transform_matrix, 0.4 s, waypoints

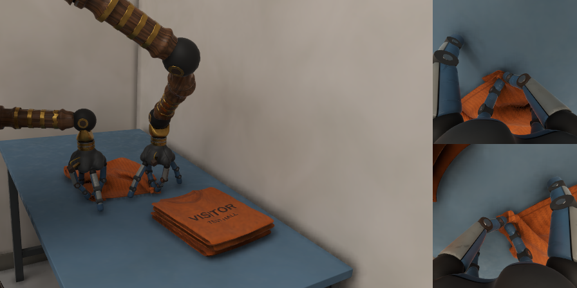R 598 -122 821, 0 2 -100, 4 100 2, 0, tips 0 -7 180, 118 0 176, 0 12 177, -116 0 177. L 364 -28 820, 6 -2 -100, -97 24 -6, 0, tips 0 7 180, 116 0 177, 1 -12 179, -117 0 177. Base. Camera -393 -1308 1489, 71 64 -30, 68 -73 7
right matrix: -0.999 0.036 0.001 0.598 0.036 0.999 0.017 -0.122 0.000 0.017 -1.000 0.821; gripper: 0.000; thumb: 0.000 -0.007 0.180; index: 0.118 0.000 0.176; middle: 0.000 0.012 0.177; ring: -0.116 0.000 0.177
left matrix: -0.245 -0.968 0.058 0.364 -0.969 0.245 -0.015 -0.028 0.001 -0.060 -0.998 0.820; gripper: 0.000; thumb: 0.000 0.007 0.180; index: 0.116 0.000 0.177; middle: 0.001 -0.012 0.179; ring: -0.117 0.000 0.177
base: 0.000 0.000 0.000

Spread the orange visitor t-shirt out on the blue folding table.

right matrix: -0.999 0.036 0.000 0.598 0.036 0.999 0.014 -0.123 0.000 0.014 -1.000 0.821; thumb: 0.000 0.024 0.156; index: 0.115 0.000 0.177; middle: 0.000 -0.027 0.146
left matrix: -0.246 -0.968 0.052 0.363 -0.969 0.245 -0.013 -0.027 0.000 -0.053 -0.999 0.820; thumb: 0.000 -0.025 0.156; index: 0.115 0.000 0.177; middle: 0.000 0.031 0.145; ring: -0.116 0.000 0.177
